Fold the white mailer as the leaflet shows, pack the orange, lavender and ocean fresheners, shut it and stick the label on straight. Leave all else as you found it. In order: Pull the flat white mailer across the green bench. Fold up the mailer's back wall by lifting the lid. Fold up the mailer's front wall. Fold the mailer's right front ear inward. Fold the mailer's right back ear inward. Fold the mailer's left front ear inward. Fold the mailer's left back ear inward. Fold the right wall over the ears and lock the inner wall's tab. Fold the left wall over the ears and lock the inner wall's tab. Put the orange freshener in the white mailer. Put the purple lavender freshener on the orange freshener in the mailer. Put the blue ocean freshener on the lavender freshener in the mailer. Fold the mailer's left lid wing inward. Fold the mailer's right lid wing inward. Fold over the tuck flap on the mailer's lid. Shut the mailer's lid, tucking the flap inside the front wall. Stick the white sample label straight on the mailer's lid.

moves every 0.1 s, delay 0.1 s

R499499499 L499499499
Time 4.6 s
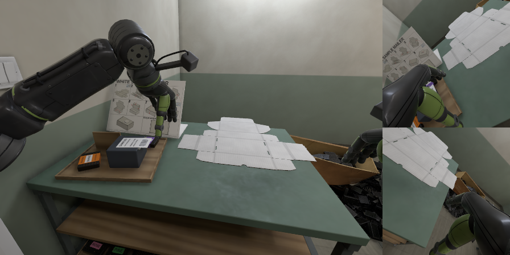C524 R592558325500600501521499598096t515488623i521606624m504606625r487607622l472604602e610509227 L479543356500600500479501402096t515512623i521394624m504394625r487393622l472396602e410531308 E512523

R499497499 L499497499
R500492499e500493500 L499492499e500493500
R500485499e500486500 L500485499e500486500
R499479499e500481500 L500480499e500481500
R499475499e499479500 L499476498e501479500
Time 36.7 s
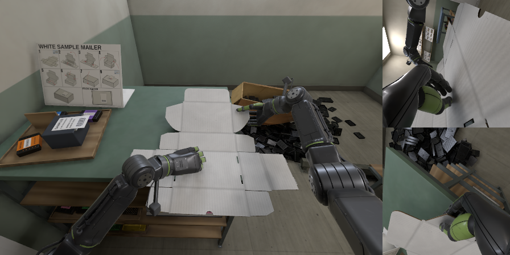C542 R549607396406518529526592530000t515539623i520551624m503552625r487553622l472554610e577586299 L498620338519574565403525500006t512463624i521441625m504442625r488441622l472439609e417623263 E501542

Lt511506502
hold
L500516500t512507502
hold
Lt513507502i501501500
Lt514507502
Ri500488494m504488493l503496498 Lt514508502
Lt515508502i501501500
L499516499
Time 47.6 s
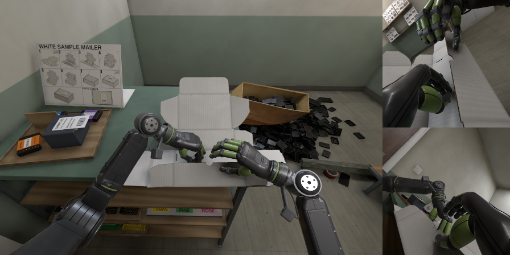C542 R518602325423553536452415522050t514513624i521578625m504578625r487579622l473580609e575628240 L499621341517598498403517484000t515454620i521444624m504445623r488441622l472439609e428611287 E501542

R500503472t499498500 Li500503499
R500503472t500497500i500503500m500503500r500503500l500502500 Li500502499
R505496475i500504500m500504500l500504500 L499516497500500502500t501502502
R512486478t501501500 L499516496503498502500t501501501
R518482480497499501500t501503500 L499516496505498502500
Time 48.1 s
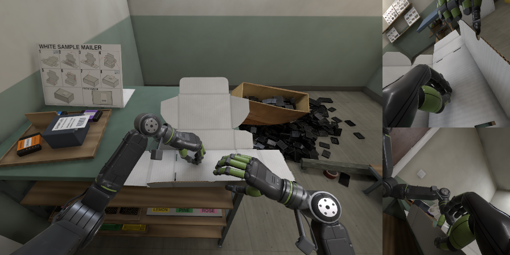C542 R520601310423553536452415522057t514509624i521581625m504581625r487581622l473583609e577627225 L498621341517599500403517484000t515454621i521443624m504444623r488441622l472439609e428611287 E501542

R522483482493499503500t501503500 L499516496505499502500
R525487483486499505500e514491484 L499516496504500502500t501504502i500502500m500500501
R527493483479499507500 L499516496504500502500i500501500m500499501
R528499484476499509500 L499516496504500503500t501504502
R529503484475499509500 L499516496504500503500t501505502
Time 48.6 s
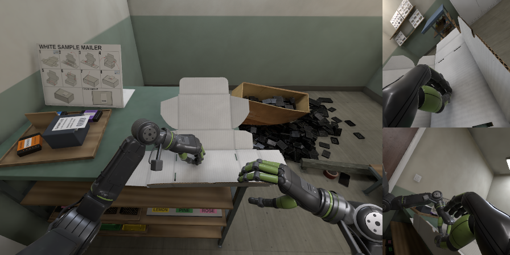C542 R533594299418553522459419542055t515511624i521581625m504582625r487582622l473584609e585622216 L498621341518598512403520484000t514454621i521444624m504444625r488441622l472439609e425614283 E501542

R530505485474499509500 L499516496504501503500t501506503i500500501
R530506486474499509500 L499517496505501502500
R528512490475499508500 L498517496505500502500t501506502i500499501
R524520496475499508500 L498517497504500503500t501506502m500499500
R518527504475499509500 L498517497502501503500t501507502
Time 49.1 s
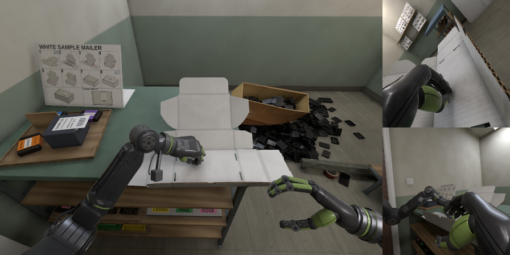C542 R548598290410543498470442576055t515511624i521581625m504582625r487582622l473584609e592614204 L498621340518595524403521486000t514455621i520445624m504443625r488441622l472439609e423616280 E501542

R511533510475499509500
R505534514478499507500
R503533515482500505500
R505521519488500503500 Lt502505502i501499501
R508505526 Lt502504502
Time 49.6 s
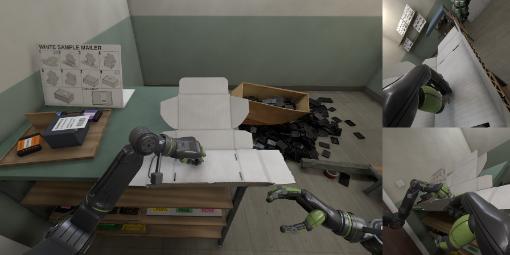C542 R554615295405524483476472593055t515511624i521581625m504582625r487582622l473584609e596612207 L498621340518595527403522487000t514456621i520445624m504443625r488441622l472439609e422616279 E501542

R506494528498500499500
R501492526497501498500e512497522
R497492524497502498500e511496519
R497493524496502499500
R495494522496501499500 Lt502505502
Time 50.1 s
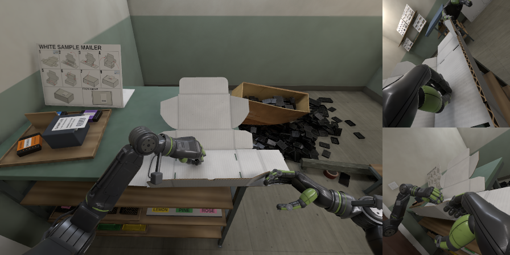C542 R555612308405524482477478595055t515511624i521581625m504581625r487582622l473584609e601612219 L498621340518595527403522487000t514455621i520445624m504443625r488441622l472439609e422616279 E501542

R492496520496501499500
R490497518496501499500 Lt501506502
R489497517496502499500m501502500
R484498516496504499500 Li501498501
R475500515495507499500t500501500i500499500m500500501r500499500
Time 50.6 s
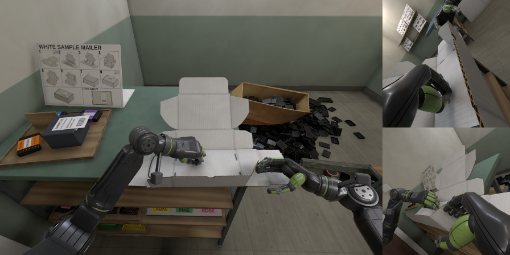C542 R551610318404524483479486597054t515511624i521580625m504581625r487582622l473584609e603611229 L498621340518595527403522487000t514455621i520445624m504443625r488441622l472439609e422616279 E501542

R470501510496509499500t501504500i500499500m500499500r500498500l500497500
R471501503499508500500t501511499i500495500m500496500 Li500499501
R480500499500505500500t501519497i500491499m500494498 Lt501505502
R491500500t501518497i500490499m500493499
R498500501500501500500t500494501i500503501m500501501
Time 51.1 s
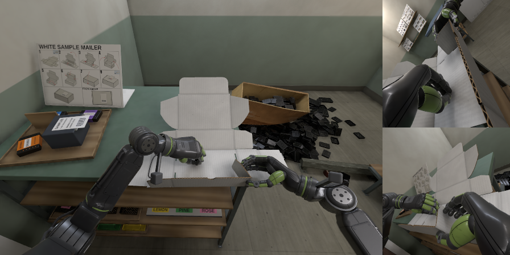C542 R539610321403524493491490599037t515523623i521574625m504577624r487580622l473581609e601613228 L498621340518595527403522487000t513455621i520445624m504443625r488441622l472439609e423616279 E501542

R499500502t500487502i500507501m500503501 Li501499501
Rt500485502i500509501
R498500501t500503500i500496500m500495500r500495500l500496500
R495500500500501500500t500506500i500495500m500495500
R493500499501502500500t500502500m500495500r500495500l500496500
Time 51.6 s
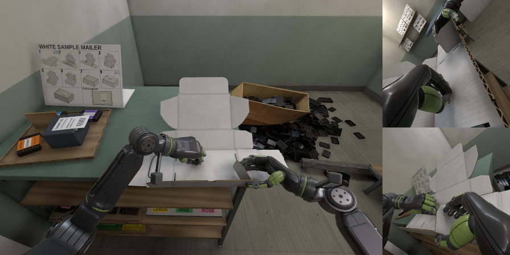C542 R538610321403524494492490599047t515515625i521577626m504576625r487577622l473579609e601613227 L498621340518595527403522487000t514455621i520445624m504443625r488441622l472439609e422616279 E501542

R492500499501502500500t500503500m499500500r500493500l500493500
R492500500500502500500t501516497i500492498m500497499
R491500500500502500500t503530492i500485497m500493498l500495500
R492500500500502500500t503531491i500484496m500492498
R493500499t503524492i500485496m500491498r500497500l500497500
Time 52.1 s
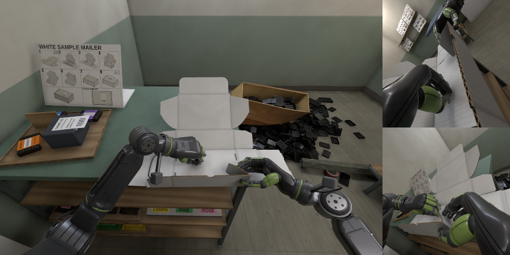C542 R534610320403524498496489599020t515533622i521566624m504569624r487569622l473571609e600614225 L498621340518595527403522487000t514456621i520445624m504443625r488441622l472439609e422616279 E501542

R494500499t502515495i499486496m500492499r500494500l500494500
R494500500i499487496m500493499r500493500l500493500e502498499
R493500500t502511497i499486496m500495499r500494500l500494500
Rt502509498m500497500r500495500l500495500 Lt502505502i501498501
R501500501501500499500t501506498i500493498m500499500r500498500l500498500
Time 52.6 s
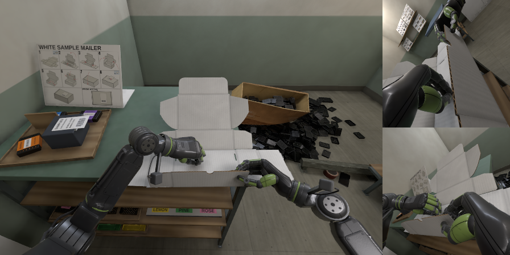C542 R533610320403524500497489599002t515541620i520559623m504558622r487562622l473564609e600614225 L498621340517595527403521487000t514456621i520445624m504443625r488441622l472439609e422616279 E501542

R521498506503502497500t500502499i500499500m500501501r500502500l500502500
R542497513504503496500t500500499i500503500m500503500r500505500l500505500
R553497519505504496500t499498499i500506500m500506500r500507500l500507500
R552498526505504496500t499494500i500509501m500509500r500511500l500510500 Li500500501
R544499533505504496500t499482503i500514502m500515502r500511500l500513500
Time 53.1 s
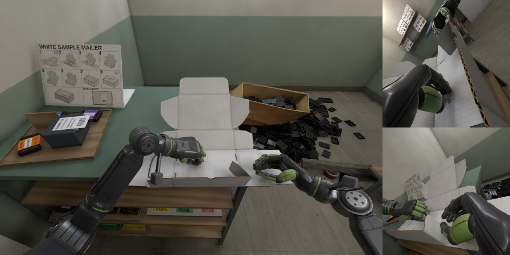C542 R551609325404529506501482598008t515539620i520562623m504562622r487566622l473568610e602612224 L498621340518595527403522487000t514455621i520444624m504443625r488441622l472439609e423616279 E501542

R535499540505504496500t500481504i501513502m500514502r500511500l500512500
R521501547505504495500t500484503i501510501m500510502r500507500
R510502553505504495500t500491501m500505501
R504502555505504495500t500495500i500503500 Lt502505502
R501502555505505495500 Lt502506502i501498501
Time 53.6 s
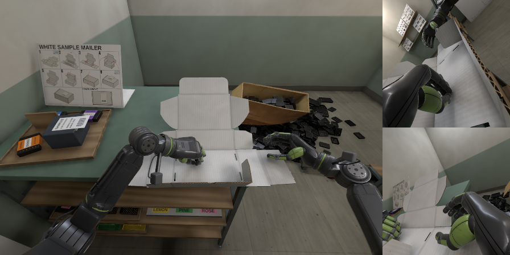C542 R565610350408535516506472596045t515517624i521577625m504578625r487579622l473581610e601612244 L498621340517595527403522487000t514456621i520445624m504443625r488441622l472439609e422616279 E501542

R499504556506505495500
R496506556505505496500
R491507554503504497500 Lt502505502
R481508549502503497500 Lt502504502i501499501
R465508536e476494530
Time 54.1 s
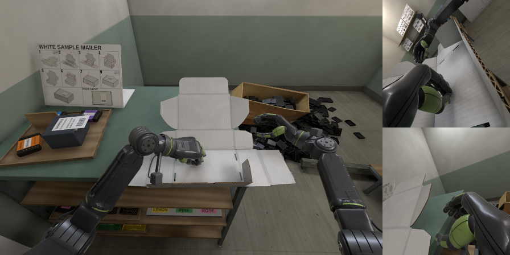C542 R563613379411539525510464593048t515516624i521578625m504578625r487579622l473582610e590609270 L498621340517595527403522487000t514456621i520445624m504443625r488441622l472439609e422616279 E501542

R459505522502500498500t500491500i500508500m500508500r500508500l499507500e479499518
R474500508508497497500t500484500i500515500m500515500r500515500l499513498e485501509
R490495499512494496500 Lt501505502
R497494496514493496500t500492500l500506498 Lt501506502i500498500
R498494496514493496500i500502500 Li500498501
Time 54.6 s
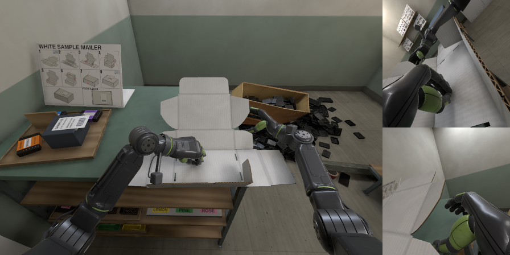C542 R551613386412540525502452587076t515501624i521592625m504592625r487593622l472593608e581607281 L498620340518595527403522487000t514456621i520445624m504443625r488441622l472439609e423616279 E501542

R498494496514492495500
R497494495514492495500 Lt502505502i501500501
R498493495514492496500 Lt502503502m500501500
R498495496511493496500
R498497499506496498500 Lt501504502
